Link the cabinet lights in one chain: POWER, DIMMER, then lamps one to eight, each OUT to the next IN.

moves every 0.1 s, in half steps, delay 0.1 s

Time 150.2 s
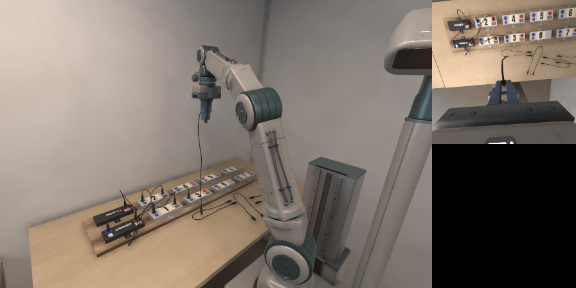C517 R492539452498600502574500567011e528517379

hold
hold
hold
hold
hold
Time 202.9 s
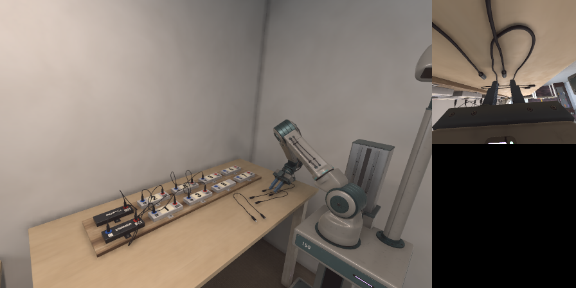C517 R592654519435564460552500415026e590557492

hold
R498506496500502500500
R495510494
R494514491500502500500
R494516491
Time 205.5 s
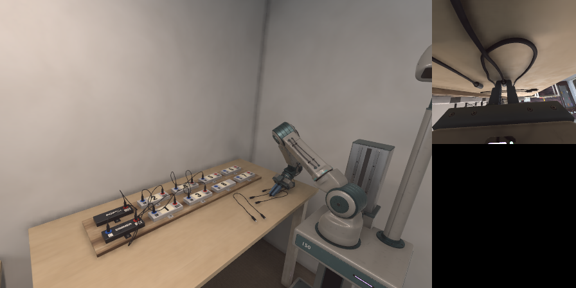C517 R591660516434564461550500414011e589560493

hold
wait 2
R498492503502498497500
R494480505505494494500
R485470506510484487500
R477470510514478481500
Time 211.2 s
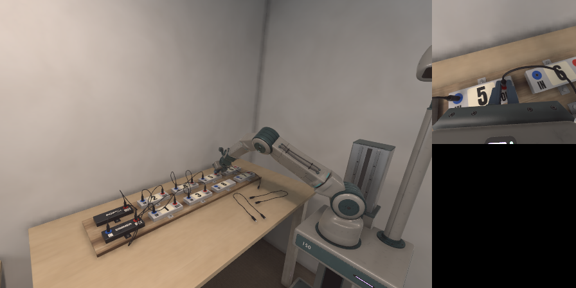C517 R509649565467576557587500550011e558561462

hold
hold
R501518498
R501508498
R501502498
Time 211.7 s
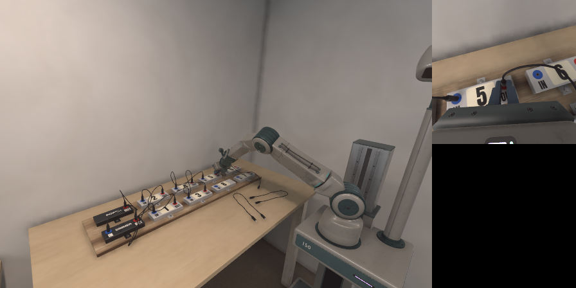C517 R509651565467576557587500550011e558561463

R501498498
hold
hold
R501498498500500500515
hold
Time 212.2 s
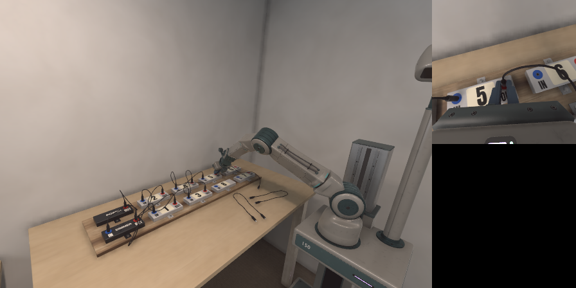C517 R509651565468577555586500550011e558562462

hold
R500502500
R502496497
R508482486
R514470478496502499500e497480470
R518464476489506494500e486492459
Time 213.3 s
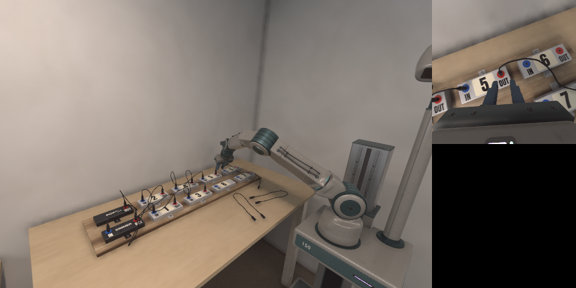C517 R515640558481588543591500541026e555560454

R539486484468520489500
R542490481467518490500
R546490482469518492500
R550492483469518492500
R556496482468518493500
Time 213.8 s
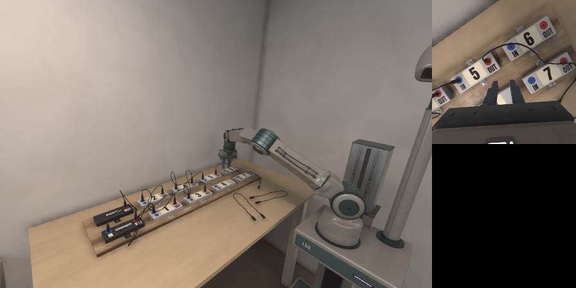C517 R525635554495598519597500524026e557562461

R562502481466518495500
R563504480467518498500
R564508481467520498500
R567510480467518498500
R570514480467518498500e523510540
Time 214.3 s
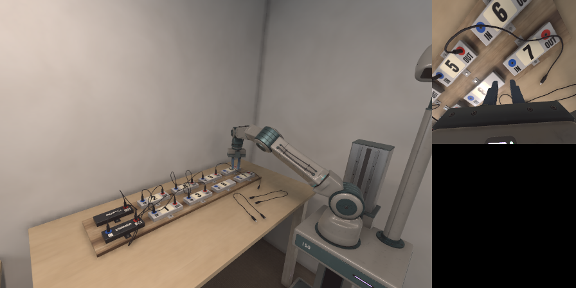C517 R541635549500599490600500507026e564562471

R573518480467518500500e524512538
R573522480466518502500
R570524480466518502500
R566528482468518503500
R563532482468520503500
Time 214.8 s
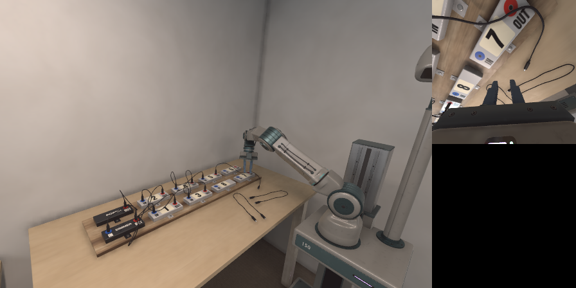C517 R560639544496592461600500490026e571564482

R559534484468520506500
R552538487467518508500
R544540488467518508500e549534552
R532544491468518509500e556534552
R522538494474516508500e551532546
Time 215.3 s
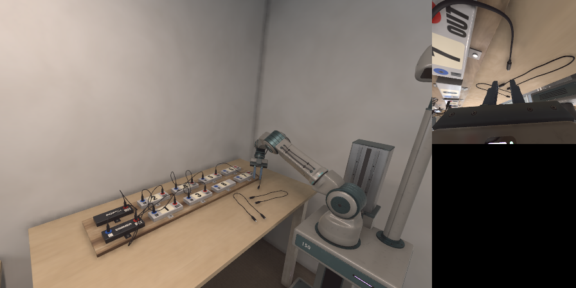C517 R574648540483576437596500473026e581572495

R512530497481512506500e538528533
R504518498489508504500e521518518
Re511506508
R498504499499500502500
hold
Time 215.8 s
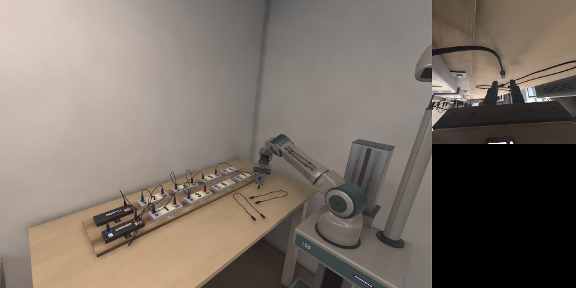C517 R577654539473564428593500464026e590578502

R500502500
R498506499
R496514495500502500500
R496522492500504500500e504498501
R498524496e511500506
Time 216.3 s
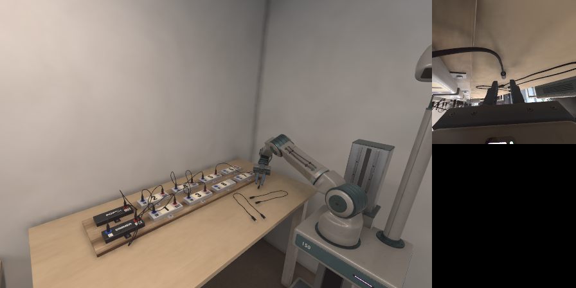C517 R577656539472564428593500464026e590578502

R500522500e509504504
R500518500e506504505
R498510499e502502501
hold
R500504500501500498493
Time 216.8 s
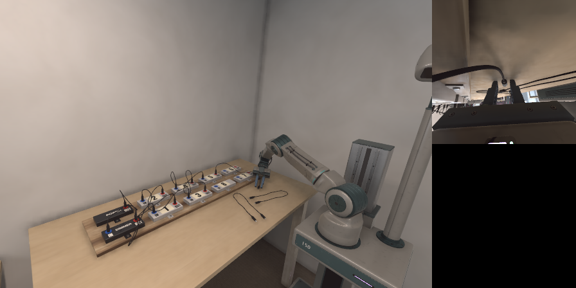C517 R576660538471564429593500463026e592579504

hold
R500504500500500500500
hold
hold
R501504498500500500481
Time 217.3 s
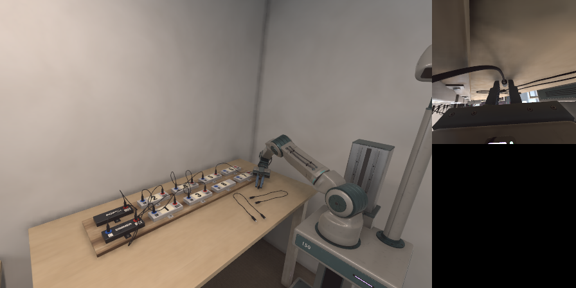C517 R576660538471564429593500463019e592579504

hold
hold
hold
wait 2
R499490502504498498500
R495476504508496496500
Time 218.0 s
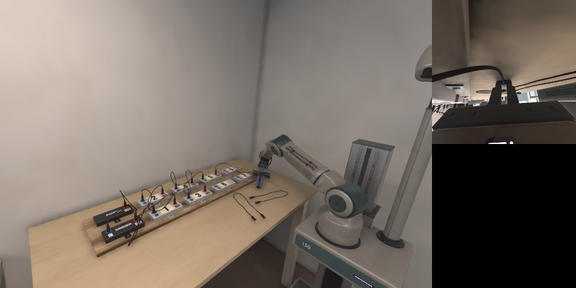C517 R576660538471564429593500463011e592579504

R490464507518490493500
R484464511527486490500
R476464519533484490500
R470466523533482490500
R464470528532482491500
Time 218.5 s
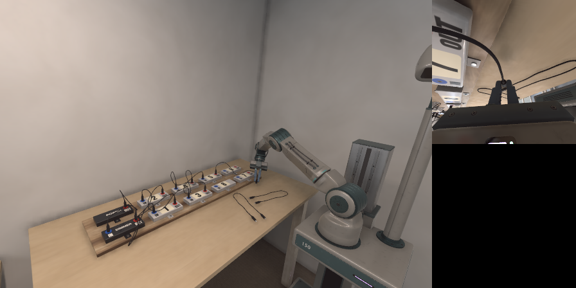C517 R572651541484580442596500473011e586569497

R459472532533484492500
R456474535535484494500
R452476537534482495500
R448480539534482495500
R447484540535484496500
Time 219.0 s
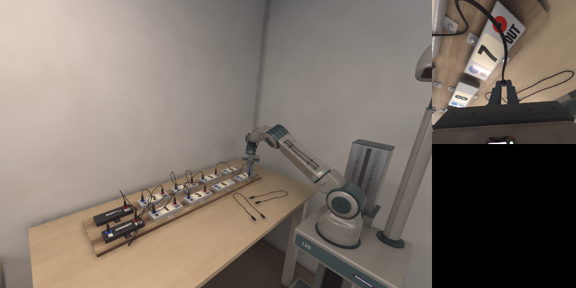C517 R561643550496594467599500489011e579562488

R446486542534484498500
R446486542533482500500
R446490545534482501500
R445492544534484501500
R446494542536484502500
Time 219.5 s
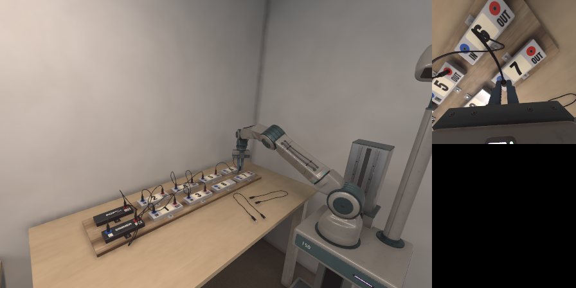C517 R546640561500600497600500504011e572562482

R446498542535482504500
R448498539534482505500e475504476
R454502538534484505500
R456504535535484506500
R460506533534482508500
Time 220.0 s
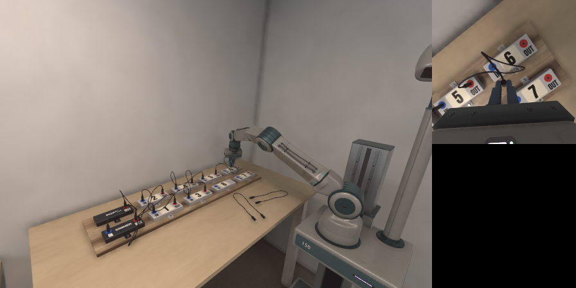C517 R533639572495596527598500520011e566563476

R464508528533482510500
R469512524533484510500
R477514518533484510500
R485516514532484511500
R491514508523488510500
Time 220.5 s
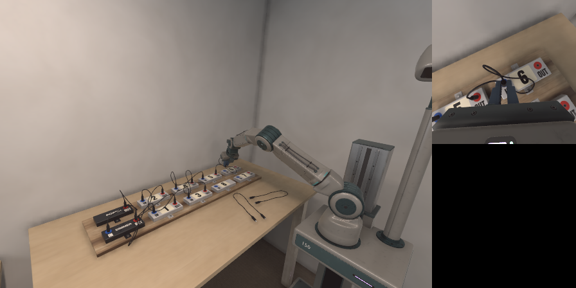C517 R525642578481583552594500535011e564561472

R496512505514492505500
R498508503508496503500
hold
hold
hold
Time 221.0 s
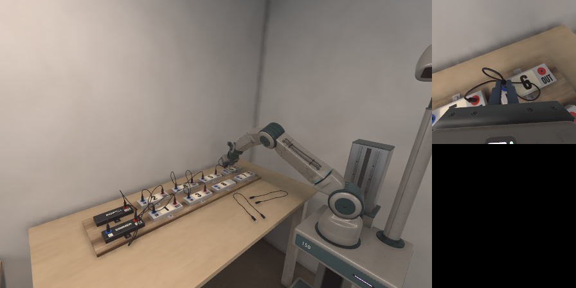C517 R524644579474577559592500539011e567558473

R499502492
R499504484
R498508483
R498514489
R498516496
R500514500
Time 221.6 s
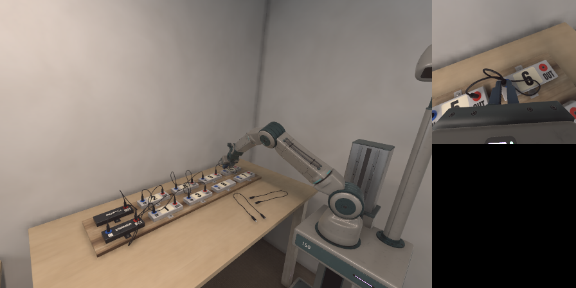C517 R523645577475577559592500539011e567557471

R504510508
R506506512
R508504516
R506502515
hold
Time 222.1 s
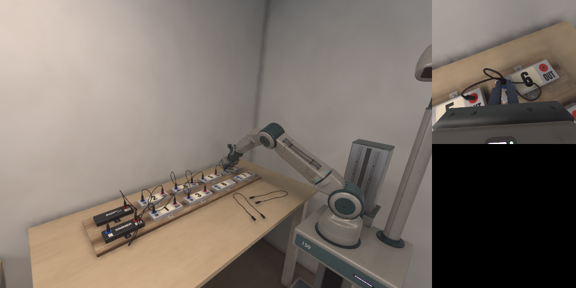C517 R524647579475577559592500539011e567558473

R498502499
R498500496
R498500496
hold
R500504497
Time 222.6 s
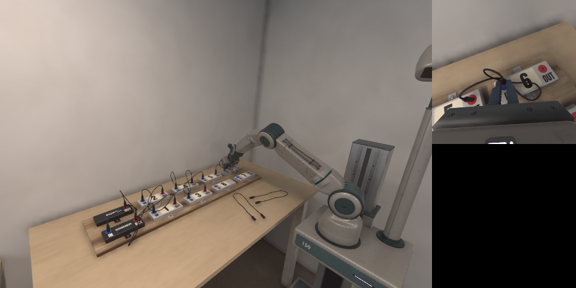C517 R524647579475577559592500539011e568558474

R500510500
R500518500
R500526500
R500532500
R500536500498500499500
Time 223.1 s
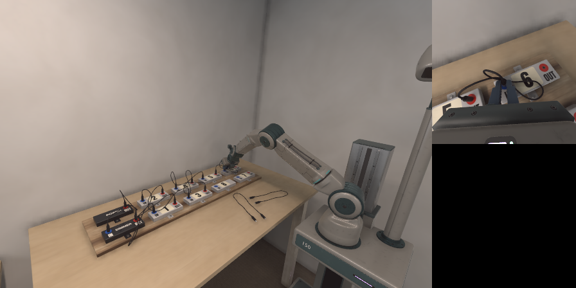C517 R524649579474576560592500539011e568559474

R500540500
hold
R501530498
R501518498
R501508498
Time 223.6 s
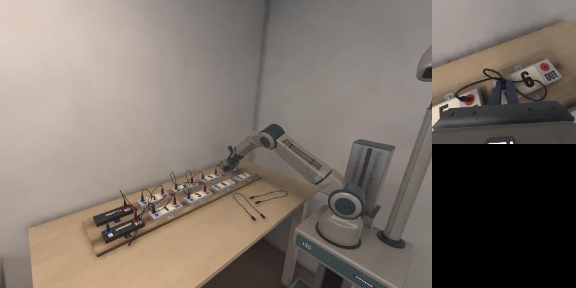C517 R524650579474575561592500539011e568560475

R501502498
R501498498
hold
hold
R501500498
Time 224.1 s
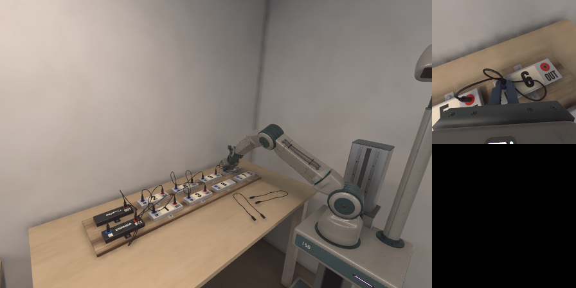C517 R524650579475577559592500539011e567560475

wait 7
R500502500500500500515
hold
R501502498
hold
R502498497
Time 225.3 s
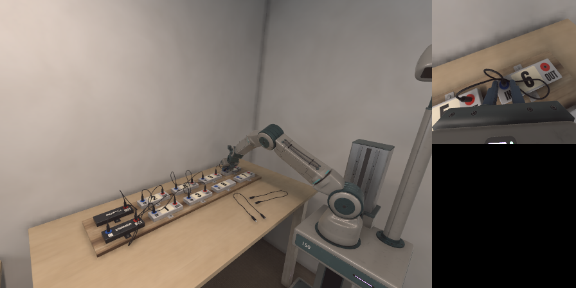C517 R524650579475577559592500539026e567560475

R506484489
R508470479498502499500
R512464471492508497500
R511466468484516495500
R510472473478522493500
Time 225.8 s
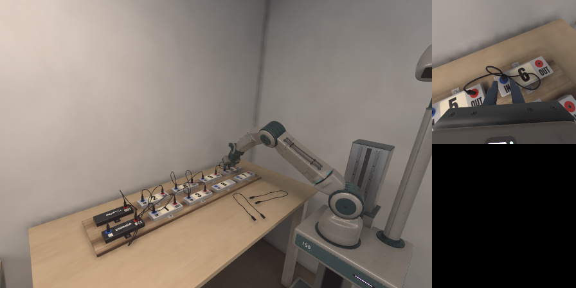C517 R526644574478579557593500536026e567555470

R511476476474526491500
R512482474473528492500
R513484472472530494500
R516486469472528497500
R518488466471528498500
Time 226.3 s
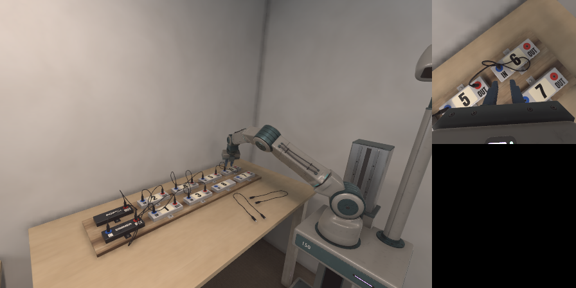C517 R530638567495592540599500512026e560559464

R520490463471528498500
R520490460472528501500
R522494457470528503500
R525496454472528504500
R526500452472528504500
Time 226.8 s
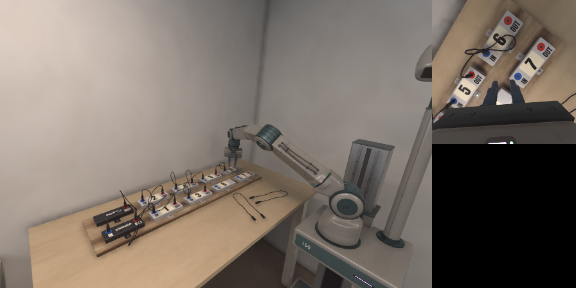C517 R535635557502599515599500486026e562559467

R525502446472528507500
R528502446471528508500
R532504444473528510500
R533508442474526511500
R531512438473526512500e518474493
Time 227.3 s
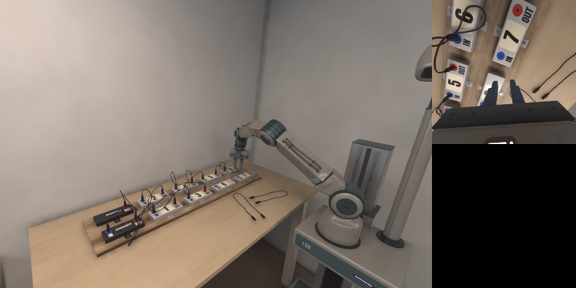C517 R543635543496599490592500461026e566553467

R532512441475528514500e518476493
R532516441475528514500
R533518440475528516500
R533520442477528518500
R532524444477528518500
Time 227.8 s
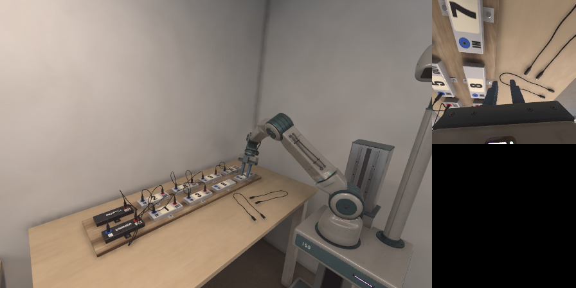C517 R551638527478593472579500439026e572546465

R529526444478528519500
R528528449480528520500
R526532455482526521500
R523534460483526522500
R519536464483528522500
